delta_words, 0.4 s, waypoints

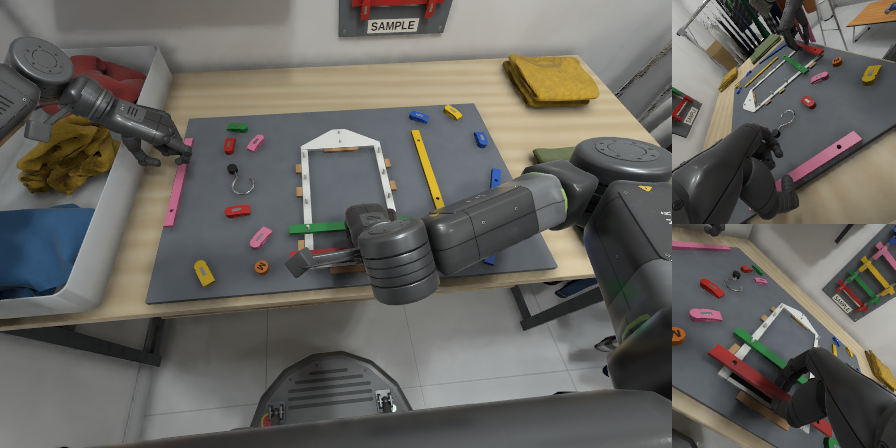R 42 469 234, 2 100 3, -11 -3 99, 15, tips 16 31 124, 23 61 125, 7 60 126, -10 41 60, -21 40 55. L -332 460 416, 0 100 0, -100 0 -8, 15, tips 17 -26 107, 17 -69 108, 6 -44 74, -10 -40 66, -21 -39 59. Base. Head -5 54. Camera 521, 1 86 52, 100 -1 0

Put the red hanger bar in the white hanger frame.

R down 4 away 1 close 14t500505498i500499500m500497499r500500500l500500500 L close 1t500500500i500500500m500500500r500500500l500500500 B500500500 E500500
